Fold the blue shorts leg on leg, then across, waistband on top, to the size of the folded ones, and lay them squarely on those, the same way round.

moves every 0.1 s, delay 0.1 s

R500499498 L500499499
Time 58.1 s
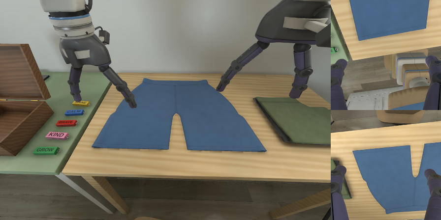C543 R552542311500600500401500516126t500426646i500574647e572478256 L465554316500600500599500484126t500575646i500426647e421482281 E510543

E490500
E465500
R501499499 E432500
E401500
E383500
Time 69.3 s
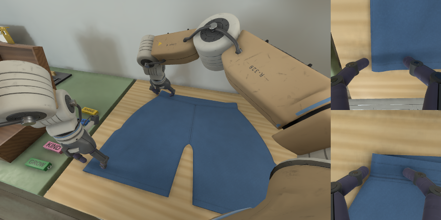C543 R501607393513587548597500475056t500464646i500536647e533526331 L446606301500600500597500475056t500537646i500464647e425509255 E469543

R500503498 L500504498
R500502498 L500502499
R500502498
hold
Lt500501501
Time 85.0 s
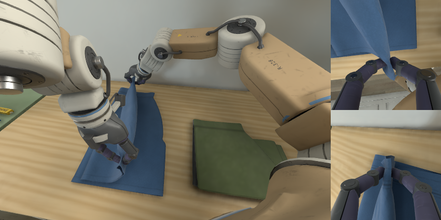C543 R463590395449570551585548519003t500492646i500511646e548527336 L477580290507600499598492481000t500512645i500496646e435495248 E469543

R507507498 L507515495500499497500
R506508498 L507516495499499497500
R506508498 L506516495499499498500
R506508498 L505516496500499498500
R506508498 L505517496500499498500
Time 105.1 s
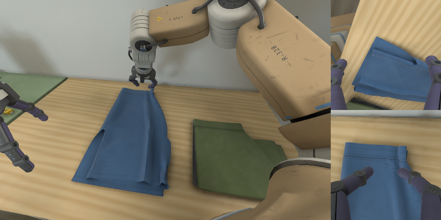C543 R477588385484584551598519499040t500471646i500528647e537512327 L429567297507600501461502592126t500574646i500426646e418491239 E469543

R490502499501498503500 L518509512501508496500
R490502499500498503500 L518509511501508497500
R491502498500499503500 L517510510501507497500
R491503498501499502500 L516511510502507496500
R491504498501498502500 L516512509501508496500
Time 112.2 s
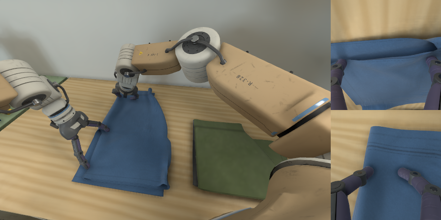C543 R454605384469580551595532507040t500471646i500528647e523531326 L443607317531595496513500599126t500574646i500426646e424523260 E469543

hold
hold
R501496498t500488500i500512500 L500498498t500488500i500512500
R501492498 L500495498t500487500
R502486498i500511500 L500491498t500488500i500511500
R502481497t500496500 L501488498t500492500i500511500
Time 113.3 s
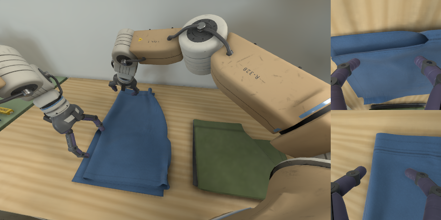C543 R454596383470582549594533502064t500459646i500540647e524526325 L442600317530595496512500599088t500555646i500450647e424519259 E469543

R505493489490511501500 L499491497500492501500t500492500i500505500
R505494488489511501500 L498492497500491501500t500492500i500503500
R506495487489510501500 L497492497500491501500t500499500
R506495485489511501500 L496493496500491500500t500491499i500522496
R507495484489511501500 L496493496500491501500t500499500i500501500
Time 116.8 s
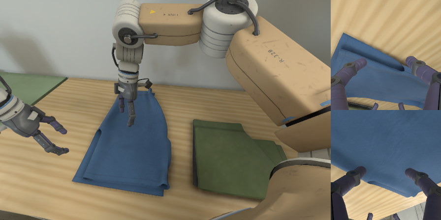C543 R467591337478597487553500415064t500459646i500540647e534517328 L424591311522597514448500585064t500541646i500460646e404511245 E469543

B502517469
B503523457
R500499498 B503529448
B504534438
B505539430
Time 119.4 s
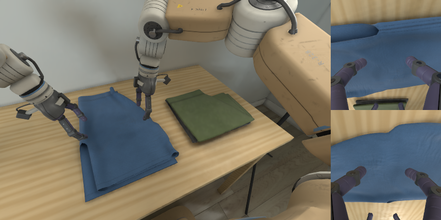C545 R487590343476597491536500407064t500459646i500540647e551516321 L440590325524597509464500593064t500541646i500460646e408511264 E479545

E587516
E555510
hold
hold
hold
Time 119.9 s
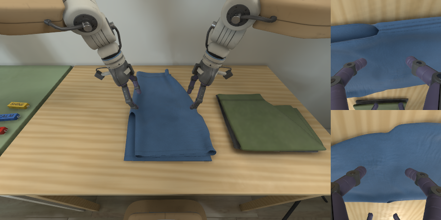C549 R528589342475597500501500400064t500459646i500540647e581515300 L478589342526597500500500600064t500541646i500460646e426509296 E500549

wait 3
L500499498500501500500t500493500i500507500
L500499497500502500500t500488500i500512500
L500499495501504501500t500488500i500512500
L500498493501505501500t500488500i500512500
L501498491501507501500t500496499i500505499
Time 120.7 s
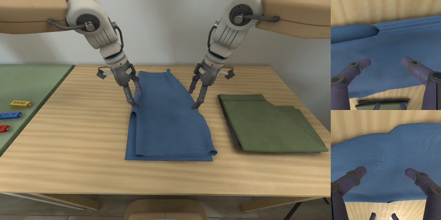C549 R529589342475597500500500400064t500459646i500540647e581515299 L478589341526597499503500600045t500531646i500469646e427509296 E500549

L501499489501509502500t500485496i500521494
L501499488501511502500t500496499i500505499
L501499487502513502500t500485496i500520494
L502500486502515503500t500504502i500495503
L502500484502516503500i500493503
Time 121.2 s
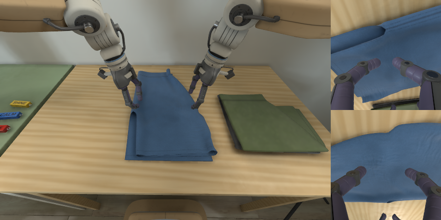C549 R529589342475597500500500400064t500459646i500540647e581515299 L479589336523597498521498598017t500518644i500485644e427507295 E500549

L501500484502516503500i500489504
L501500485502515503500
L501501485501515503500
L501501485501516503500
L501502486502516503500
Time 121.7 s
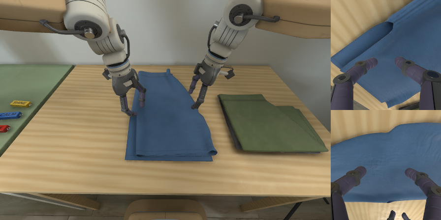C549 R529589342475597500500500400064t500459646i500540647e581515299 L480590329516599495548496587027t500522646i500479647e429504294 E500549

L501502485502516503500
L501503485502515503500
L501503486502516503500
L501503486502516502500
L501504486501515502500
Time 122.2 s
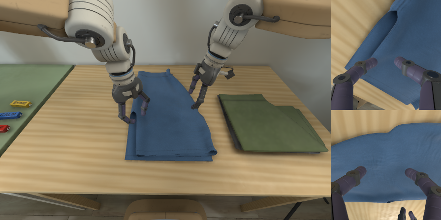C549 R529589342475597500500500400064t500459646i500540647e581515299 L480592322509599496572497570027t500522646i500478647e431501292 E500549

L500504486501515503500
L500505486502516503500
L501505487502515503500
L501506487502515503500e510497498
L500507487502515503500e509497498
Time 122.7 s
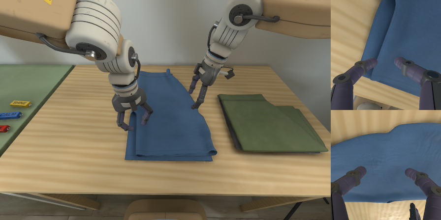C549 R529589342475597500500500400064t500459646i500540647e581515299 L480595315503600497589499546027t500522646i500478647e434499291 E500549

L500507487502514502500e508499499
L500508490501510501500
L499511491500506501500
L499515493500503501500
L500517494
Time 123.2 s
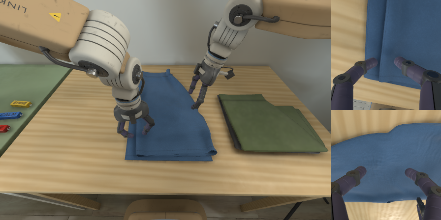C549 R529589342475597500500500400064t500459646i500540647e581515299 L480600310499600499596502526027t500522646i500478647e438499291 E500549

L500513496
L500507497
L500503498
hold
hold
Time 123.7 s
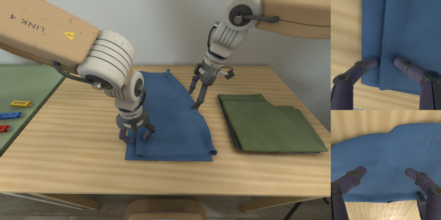C549 R529589342475597500500500400064t500459646i500540647e581515299 L481606308499600499597502526027t500522645i500478647e439503293 E500549

L500500498t500497501i500505500
L501500499
L502500499t500497501i500505500
L502500499t500496500i500505500
L502501499t500495500i500505500
L502501499i500505500
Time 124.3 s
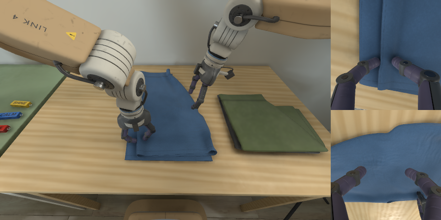C549 R529589342475597500500500400064t500459646i500540647e581515299 L482606309499600499597501526017t500517646i500483647e440503293 E500549

L502500499t500496501i500505500
L502500499t500496501i500506500
L502500499t500496500i500506499
L502501499t500495500i500506500
Lt500495500i500506500
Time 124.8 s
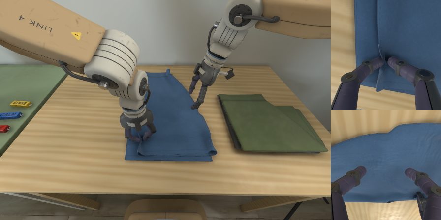C549 R529589342475597500500500400064t500459646i500540647e581515299 L483606309499600500597502526005t500511646i500489647e441503293 E500549

Lt500495500i500507499
Lt500493497i500514494
Lt500480489i500532481
Lt500470480i500545466
Lt500468478i500547462
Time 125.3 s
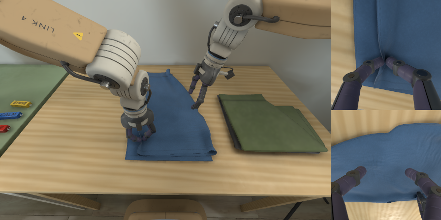C549 R529589342475597500500500400064t500459646i500540647e581515299 L483606309498600499597502526000t500507646i500491648e441503293 E500549

Lt500469479
hold
L499499498
hold
L498499499
L498499499
L497499498
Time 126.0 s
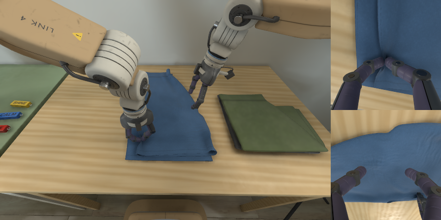C549 R529589342475597500500500400064t500459646i500540647e581515299 L483606309498600499597502526000t500506645i500491647e441503293 E500549

L496499498
L494499498
L494499498
L493499498
L493499497
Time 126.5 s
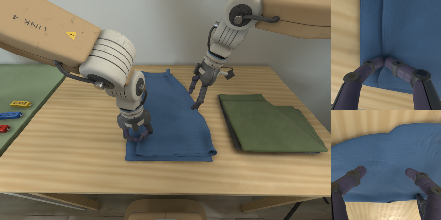C549 R529589342475597500500500400064t500459646i500540647e581515299 L481606309498600499597502526000t500506645i500491647e439503293 E500549

L492499497
L491499498t500470480
L490499497
L490499497
L493499498
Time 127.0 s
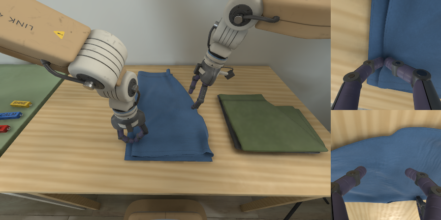C549 R529589342474597500500500400064t500459646i500540647e581515299 L477606308498600499597502526000t500506645i500491647e435502293 E500549

hold
hold
hold
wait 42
L499499498i500546463
L498499498t500482488i500534476
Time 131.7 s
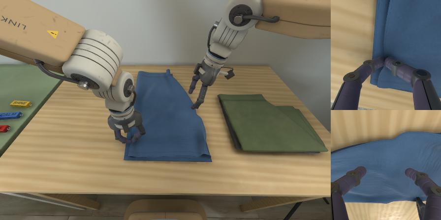C549 R529589342475597500500500400064t500459646i500540647e581515299 L475606307498600499597502526000t500506645i500491647e434502293 E500549

L497499498t500509499i500502495
L497498499t500531501i500473499
L497497499t500535502i500466500
L497496499t500530501i500466501
L497495499t500518499i500483500
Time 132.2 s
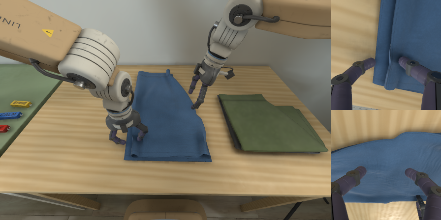C549 R529589342475597500500500400064t500459646i500540647e581515299 L474605307498600499597502526049t500535646i500469647e433501293 E500549

L497494499t500508500i500495500
L498491500500497500500t500499500
L500488501501493499500t500496501
L500485504501492499500t500495500
L500484506500492499500
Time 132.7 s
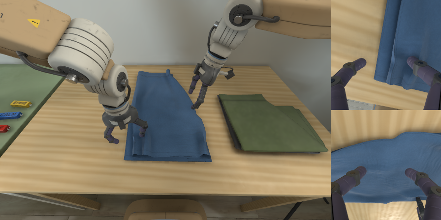C549 R529589342475597500500500400064t500459646i500540647e581515299 L473601308499600500595501532067t500543646i500459647e431499291 E500549

L501487507500492499500t500499500
L501490507500492499500
L500494508499489499500e500500500
L500498509499486498500
L501499510498485497500
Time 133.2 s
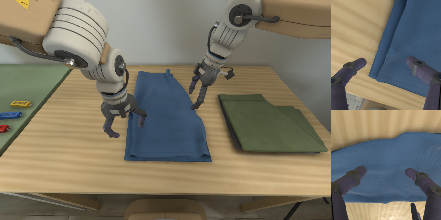C549 R529589342475597500500500400064t500459646i500540647e581515299 L473596312501600499588499548065t500541646i500459647e429497290 E500549

L501499512498485497500
L501499514499485497500
L502500515499485497500
L502499516498485496500
R500500498 L502499517498485496500
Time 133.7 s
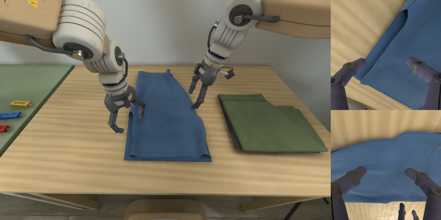C549 R529589342475597500500500400064t500459646i500540647e581515299 L474597320508600497571497570065t500541646i500459647e427501292 E500549

R500502498 L502500517499485497500
R500503498 L502500517499485497500
R500504498 L502500516498485497500
R499504498 L502499516498485497500
R499505498 L502500516499484497500
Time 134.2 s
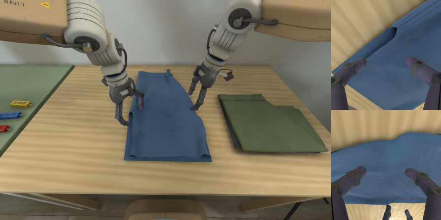C549 R528591342475597500500500400064t500459646i500540647e581516299 L475597329515599495549497587065t500541646i500459647e427506295 E500549

R500506498 L502500515499484497500
R500507498 L502500514498485497500
R500507498 L502500512498485497500
R500507498 L502500510499485497500
R500507498 L501500508499485497500
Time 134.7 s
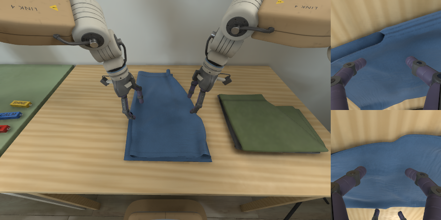C549 R528595342475597500500500400064t500459646i500540647e582518300 L477598337521598497522498598065t500541646i500459647e427511297 E500549

R500507498 L500500505498485497500
R500506498 L500501504498485497500
R500506498 L501502502499491498500
R500506498 L501502501500497499500
R500506499 L500503500
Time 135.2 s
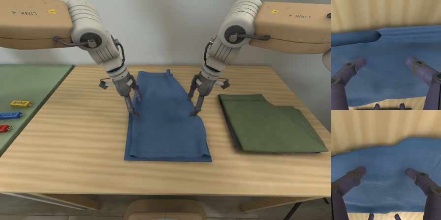C549 R528599341475597500500500400064t500459646i500540647e582521301 L477599340526597499500500600065t500541646i500459647e425515298 E500549

R500506499 L500505500
R500506498 L500506500
R500506498 L500507499
R500507499 L500508499
R500508499 L500509499
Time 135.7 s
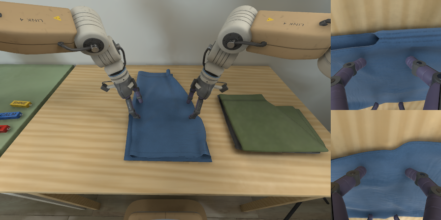C549 R528603341475597500500500400064t500459646i500540647e582523301 L477602341526597500500500600065t500541646i500459647e425517299 E500549

R500507498 L500509499
R501506498 L500508499
L500504499
hold
R500502499
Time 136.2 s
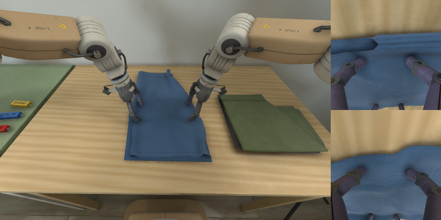C549 R528606342474597500500500400064t500459646i500540646e582525302 L477606342526597500500500600065t500541646i500459646e425519300 E500549

hold
Rt500505500i500495500 Lt500495500i500505500
hold
Rt500505500 Lt500495500
Rt500505500 Lt500495500i500505500
Rt500505500i500495500 Lt500495500
Rt500505500 Lt500495500
Rt500505500i500500501 Lt500495500i500500501
Rt500505500 Lt500495500
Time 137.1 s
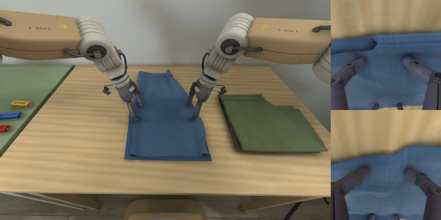C549 R528606342474597500500500400057t500466646i500539646e582525302 L477606342526597500500500600058t500535646i500460646e425520300 E500549

Rt500505500 Lt500495500
Rt500505500 Lt500494499i500509499
Rt500505500 Lt500481495i500530494
Rt500505500 Lt500469488i500547483
Rt500505500 Lt500466485i500549478
Rt500505500 Lt500473488i500536481
Rt500506500 Lt500479492i500526487
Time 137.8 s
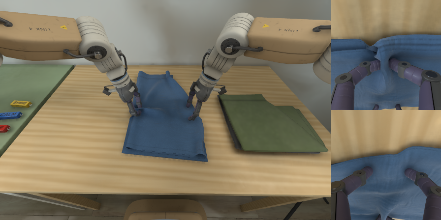C549 R528606342474597500500500400052t500471646i500539647e582525302 L477607342526597500500500600002t500510639i500492638e425520300 E500549

Rt500506500 Lt500479491i500527486
Rt500506500 Lt500478489i500530483
Rt500506500 Lt500476487i500531481
Rt500506500 Li500532480
Rt500507499 Lt500476486
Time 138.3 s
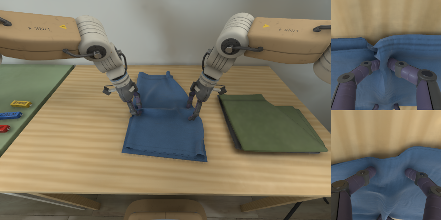C549 R528606342474597500500500400047t500476647i500539647e582525302 L477606342526597500500500600001t500509642i500491641e425520300 E500549

Rt500507499 Lt500475486i500533479
Rt500507499
hold
Rt500505500 Lt500475485i500534478
Rt500505500 Li500535478
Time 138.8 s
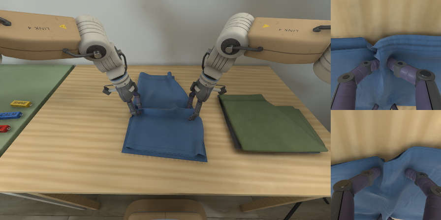C549 R528606342474597500500500400039t500484646i500539647e582525302 L477606342526597500500500600001t500508643i500490642e425519300 E500549

Rt500505500
Rt500506500
Rt500506500
Rt500506500
Rt500506500
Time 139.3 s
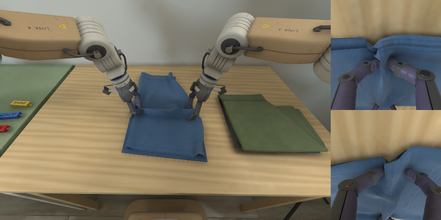C549 R528606342474597500500500400033t500489647i500539647e582525302 L477606342526597500500500600001t500508643i500490642e425519300 E500549

Rt500506497i500490499
Rt500518490i500470493
Rt500528481i500453482
Rt500528481i500453478
Rt500525484i500460480
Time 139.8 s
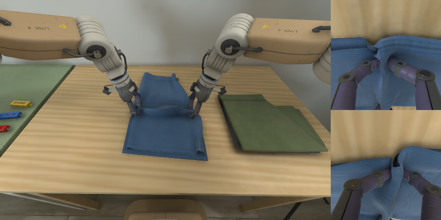C549 R528606342474597500500500400006t500503641i500524644e582526302 L477606342526597500500500600001t500508643i500490642e425519300 E500549

hold
hold
Rt500524483i500458479
Rt500524482
hold
Rt500525482i500457478
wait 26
R500499497 L500500498
R500497497 L500498498501500500500
R501493498501500500500 L500493498
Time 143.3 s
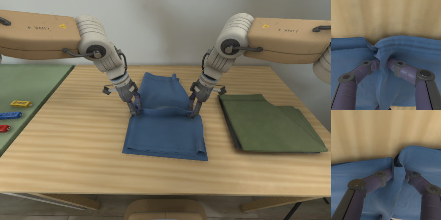C549 R528606342474597500500500400004t500505642i500526645e582525302 L477606342526597500500500600001t500508643i500490642e425519300 E500549

R501488498502500500500 L500488498501500500500t500474484i500535477
R500483498503500500500i500456477 L500483498502500500500
R500480498503500500500 L500480498503500500500
R500478498505500500500 L500478499505500500500e497485494
R500476499507500500500 L500477499507500500500
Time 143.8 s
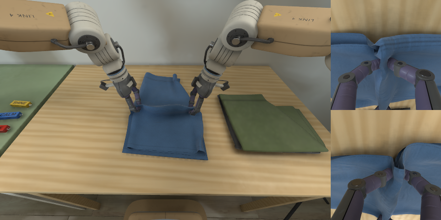C549 R528599341474597504500504400004t500505642i500526645e584522301 L477599341526596504500496600001t500508643i500490643e423515298 E500549

R501476499508500500500 L500476499508500500500
R500476500507500500500 L500477500508500500500
R500478500507500500500 L500478501507500500500
R500479501507500500500 L500479501506500500500
R500482501506500500500 L500482501506500500500
